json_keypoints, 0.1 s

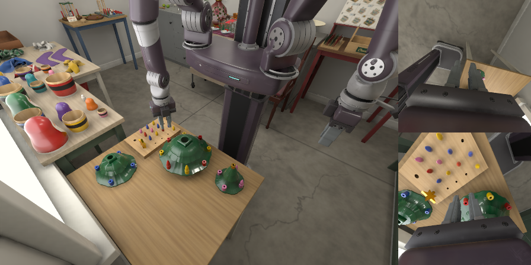R 344 -125 900, 1 0 -100, -90 43 -1, 22. L 171 416 1051, 0 -1 -100, 99 11 -1, 22. Base. Camera 695 363 1429, -55 -46 -70, -65 76 1
{"right": {"points": [342.8, -124.9, 1019.6, 362.6, -133.9, 899.7, 324.7, -116.1, 899.4]}, "left": {"points": [171.9, 417.7, 1170.6, 192.2, 418.3, 1050.5, 150.6, 413.8, 1050.7]}, "base": [0.0, 0.0, 0.000]}

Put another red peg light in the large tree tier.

{"right": {"points": [325.8, -167.7, 994.0, 345.8, -175.3, 874.1, 306.9, -160.0, 874.0]}, "left": {"points": [171.6, 417.7, 1170.6, 192.0, 418.6, 1050.5, 150.4, 414.1, 1050.7]}, "base": [0.1, 0.0, 0.000]}
